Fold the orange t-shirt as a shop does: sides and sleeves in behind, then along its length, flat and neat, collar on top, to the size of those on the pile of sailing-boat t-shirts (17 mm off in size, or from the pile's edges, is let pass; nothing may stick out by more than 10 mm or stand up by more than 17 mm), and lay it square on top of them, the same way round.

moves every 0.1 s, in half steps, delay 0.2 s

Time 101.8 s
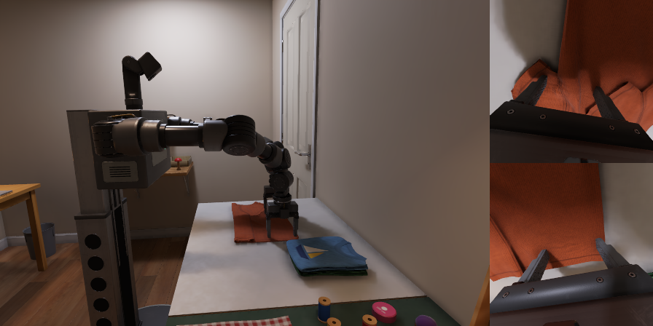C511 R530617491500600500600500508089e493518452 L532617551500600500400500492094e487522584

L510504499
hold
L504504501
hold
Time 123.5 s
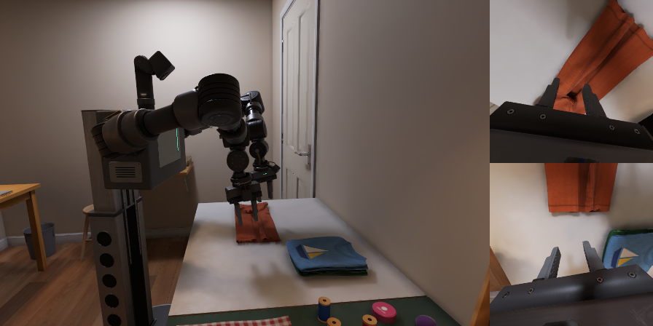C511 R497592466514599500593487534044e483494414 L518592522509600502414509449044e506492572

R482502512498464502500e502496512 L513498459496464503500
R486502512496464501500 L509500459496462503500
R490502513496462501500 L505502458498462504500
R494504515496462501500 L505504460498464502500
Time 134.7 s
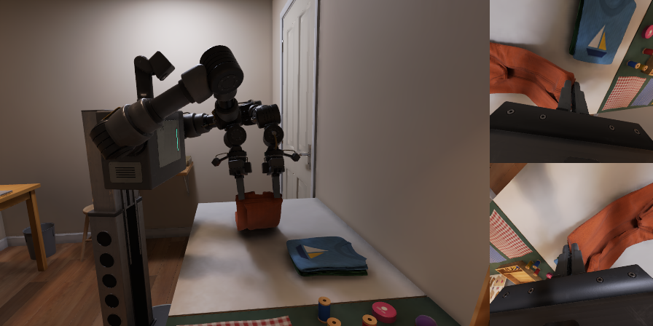C511 R493574473510595471514527595004e482471445 L524574476503595468506468405004e506501557

R496488530494500499500e488480549 L496488530494502499500
R496488534492500499500 L496488534492502499500
R495490536492500499500 L496490534492500499500
R496492534494500499500 L496492534494500501500
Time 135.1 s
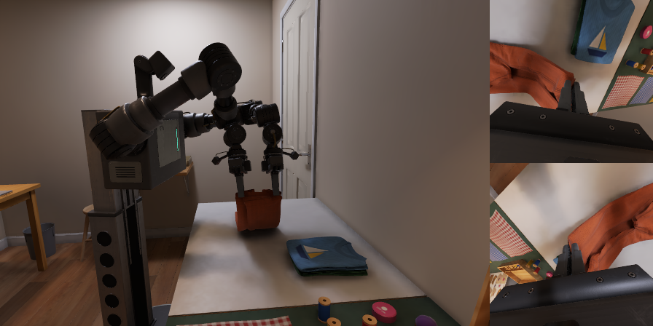C511 R493572478510594468514530594004e480468455 L523572481503594466505465406004e507501566

R495494536494500499500 L496494534494500501500
R497496536494502499500 L498496534492500499500
R497498536494500499500 L497498536492500499500e502500551
R497498536494500499500 L497498536494500499500e500498548
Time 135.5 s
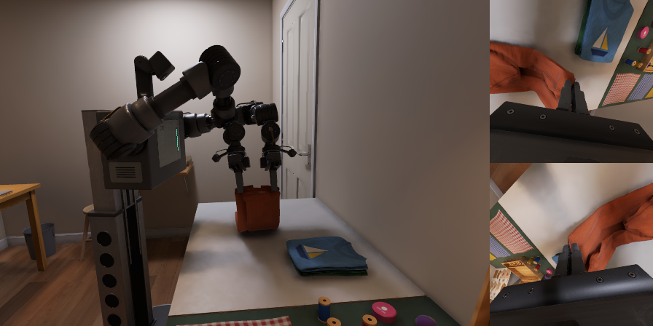C511 R492571485511593464515535593004e479468465 L523571488503592461506461408004e509502577

R497498536494500499500 L497498536494500499500e500506550
R496498534494500499500 L498498534494500499500
R498498532494500499500 L498498532494500501500
R499500526 L497500526
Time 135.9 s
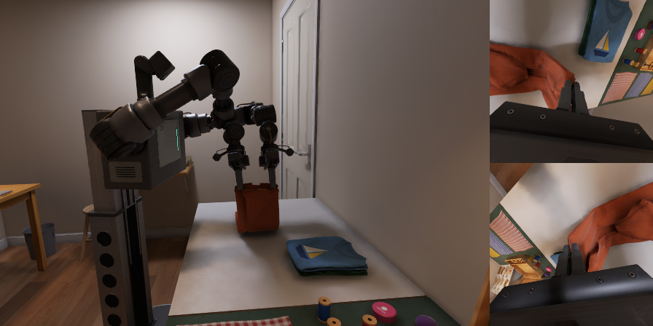C511 R492571493511591460515539591004e478469474 L522571495504590457505456410004e509503587

R498500518498500500500 L498500518498500500500
R499500508
hold
hold
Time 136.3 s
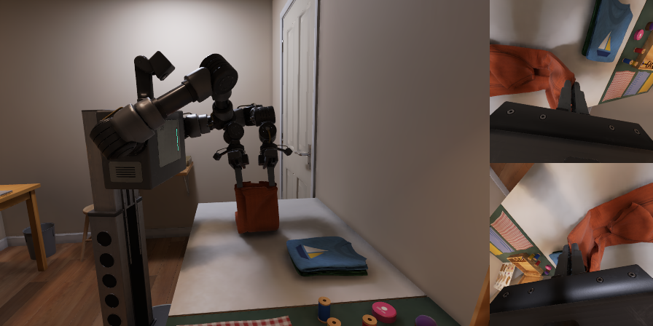C511 R491571498511590458515541590004e476470479 L522570500504589454506454411004e508504592

L500500500
L500500502498500500500
hold
hold
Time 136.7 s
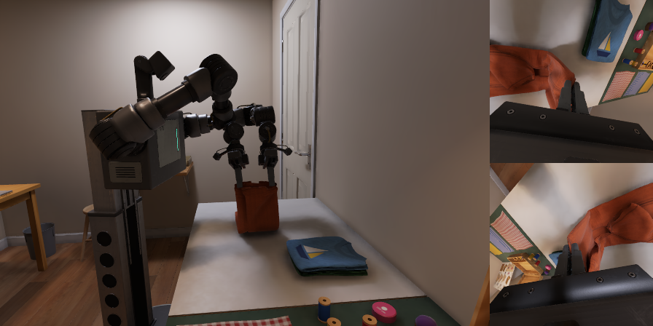C511 R492571498511590458515541590004e476470479 L522570500504589455505454411004e508504592

hold
hold
hold
hold
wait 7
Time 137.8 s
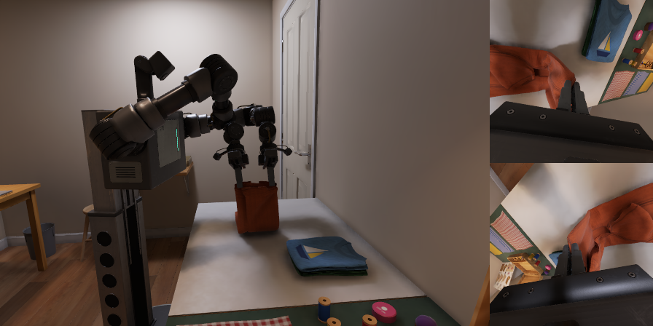C511 R492571498511590458515541590004e476470479 L522570500504589454505454411004e508504593

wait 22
R500500498 L500500498
R499500496498502500500 L499500496500502500500 B500500502
L499500494 B500500505
R499500496 L499498494 B500500508
R499498496500502500500 L499498494 B500500510
R497498492 L499500490500502500500 B500500511
R498500488500504500500 L498500484500504500500 B500500513
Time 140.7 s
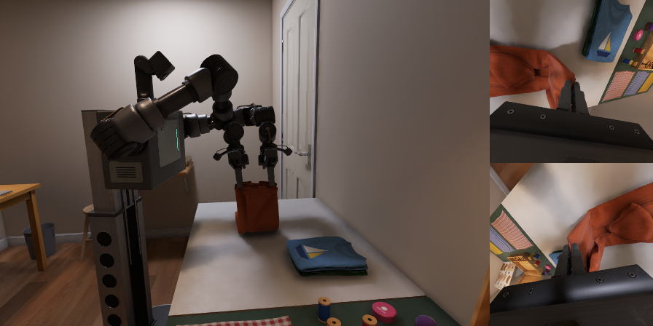C511 R492571498511590457515541590004e477470480 L522570501504589454506454411004e507504593

R498500484500504500500 L497500479500504500500 B500500515
R496500481500504500500 L497500475500504500500 B500500517
R495500479500506500500 L497500473498506500500 B500500519
R495500477500508500500 L496498471498508500500 B500500520
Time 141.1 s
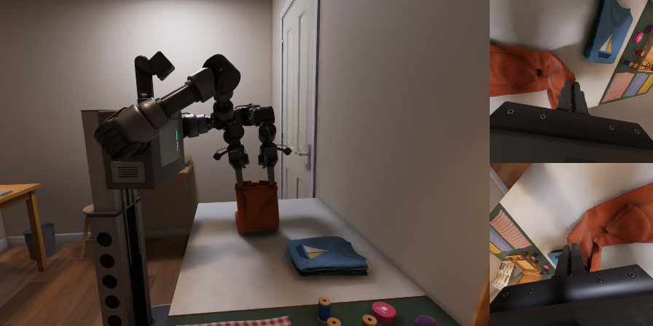C511 R492571500512590458513541590004e480469481 L522571503505589454507454411004e504504594

R495500475498508500500 L496498469500508500500 B500500521
R495500473500508500500 L497500463500508500500 B500500523
R494500471500508500500 L495500461500508500500 B500500523
R494500469500508500500 L495500459500508500500 B500500524
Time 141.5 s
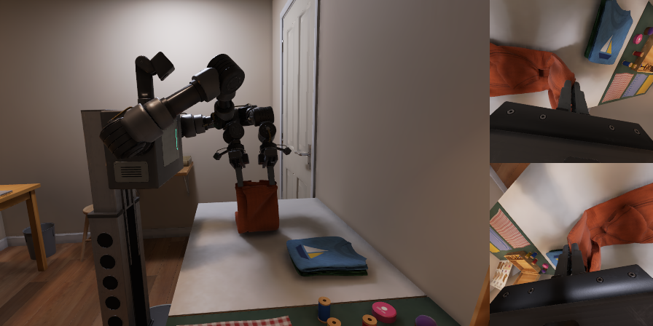C511 R492571501513590457513541590004e484469483 L522570505505589454508454412004e500504595

R494498467498508500500 L495498459500508500500 B500500524
R494498467500510500500 L495500457500508500500 B500500524
R494500467500510500500 L495500457498508498500 B500500524
R494500465500510502500 L496500455498510498500 B500500524
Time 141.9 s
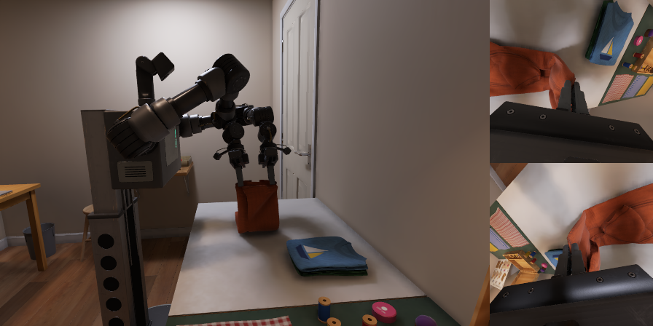C511 R492570502513590458511541590004e488468484 L523570506505589454509454412004e496504595

R492500465498510502500 L496500455500510500500 B500500524
R492500467498510500500 L495500457500510500500 B500500522
R494500467500508500500e505492476 L495500457500510500500 B500500522
R494500467500508500500 L495498459500508500500 B500500521
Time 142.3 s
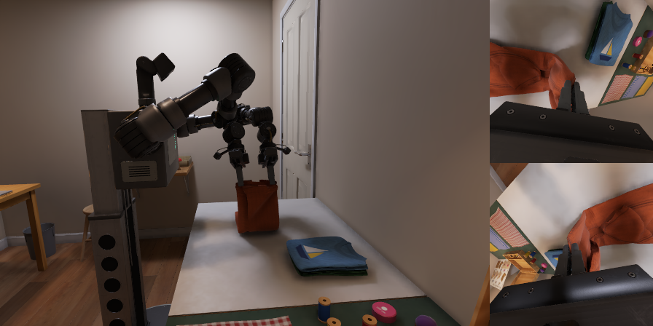C511 R492571502513590458512541590004e492468486 L523571506506589454509454412004e491504593

R494498467500508500500 L495498459500508500500 B500500520
R494500471500508500500 L495500461500508500500 B500500517
R495500473500508500500 L497500463500508500500 B500500516
R495500473500508500500 L496500465498508500500 B500500514
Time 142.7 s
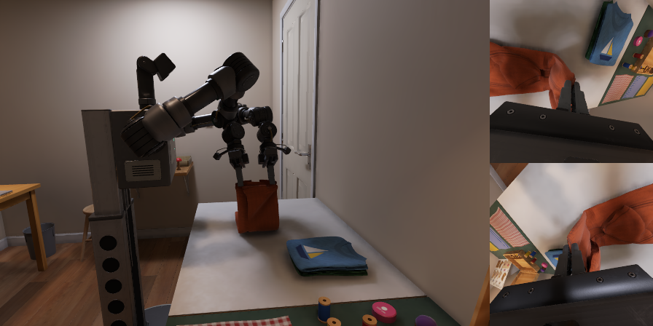C511 R492570502513590458511541591004e496467486 L522570506506589454509454412004e488503590

R497500477500508500500 L498500469498506500500 B500500512
R497500479500506500500 L495500473500506500500 B500500510
R496500483498504500500 L497498477500504500500 B500500508
R498498486500504500500 L497498479500504500500 B500500506
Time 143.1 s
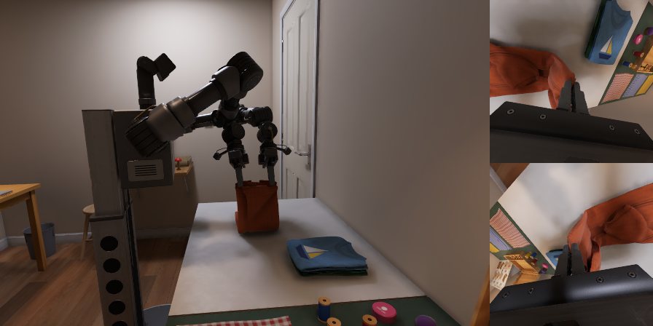C511 R492571501513590458513541590004e498467486 L522571504505589454508454412004e485503588

R498498488500504500500 L498500484 B500500504
R497500490 L500500488500502500500
R497500492 L499500490500502500500
R499500494500502500500 L499500494
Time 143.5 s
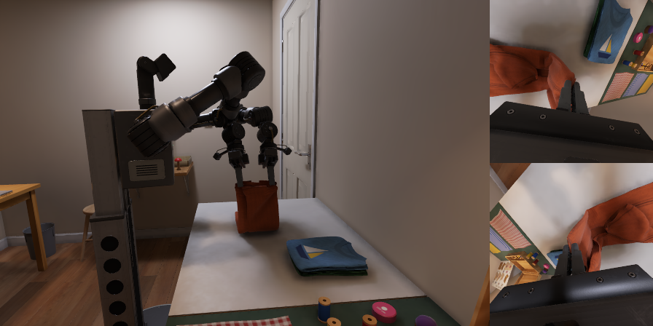C511 R492570499512590458514541590004e499467486 L522570502504589454507454411004e484503585

L499500496
hold
hold
hold
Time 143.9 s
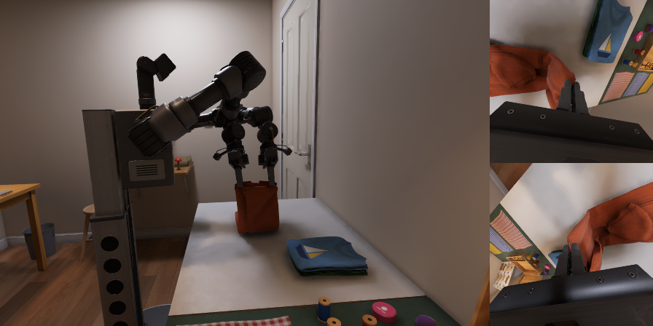C511 R492571498512590458515541590004e500467485 L522571501504589454506454411004e484503584

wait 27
R499500506e495496507 L499500506
R498500512e488490515 L499500510
R498502518e485488520 L498502518498500500500
R497502522e485490524 L499502524
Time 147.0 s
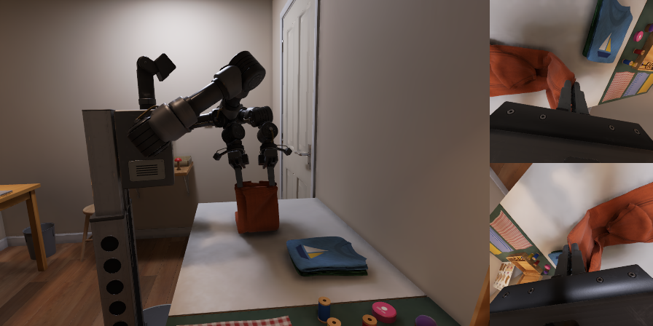C511 R492571499512590458515541590004e499466486 L522571502504589454506454411004e484503585

R498504528e489498527 L498504528496500499500
R498506532e490504529 L498506532
R497508536 L497510536496500499500
R497510538 L497510540
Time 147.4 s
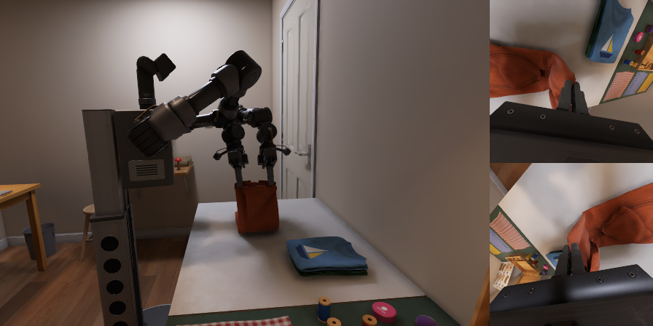C511 R491572505512590458515541590004e496466492 L522572507504588453506452412004e484504592

R497514540 L497512540496500499500
R497514540 L497514538
R497516538 L497516538496502501500
R497516536 L497516536496502501500
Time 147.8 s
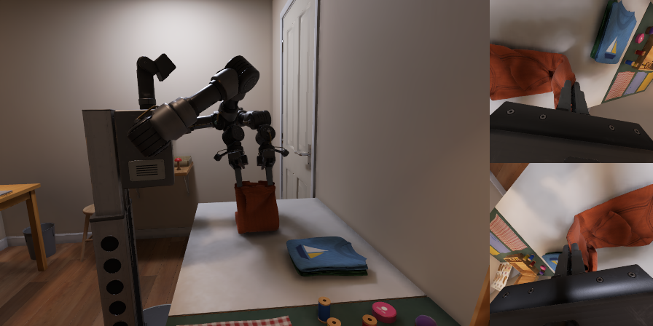C511 R491574513512590457515541590004e495469499 L521574516505587451506450413004e484507601

R497518536 L498518534496500499500
R498518534 L498520534496500499500
R496520532e501528526 L498520534
R498522532 L498522532498500500500
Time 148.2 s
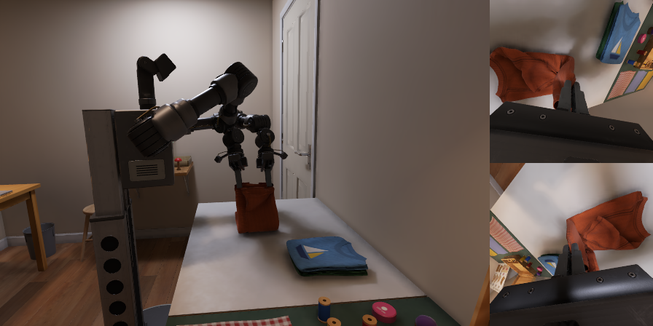C511 R490578520512590457515541590004e493473506 L521578523504585448505448415004e482511609

R498528532502500500500 L498526530498500500500
R498530530 L498530530
R498532528 L498532530498500500500
R498532528 L498534530
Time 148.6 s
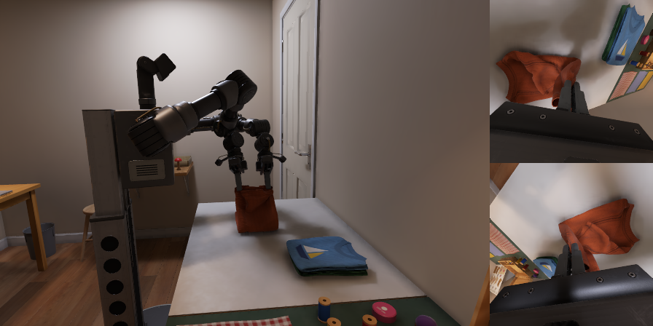C511 R490583527511590458515540590004e493479511 L520583529504585447505447415004e481515615

R499534526502500500500 L499534526498500500500
R499536524 L499534524498500500500
R499536522 L499536520498500500500
R499534520 L499536520498500500500
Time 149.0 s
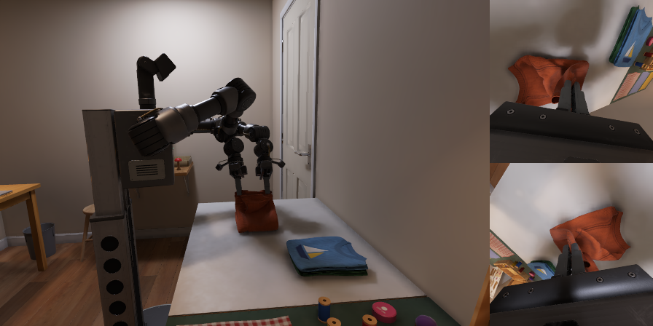C511 R490590532511590459515540591004e492486516 L520590535504584446505446416004e479520620

R498534518 L498536518498500500500
R498536516e502538514 L498536516
R498536514e502540512 L498534514498500500500
R500532512e500536512 L500532512
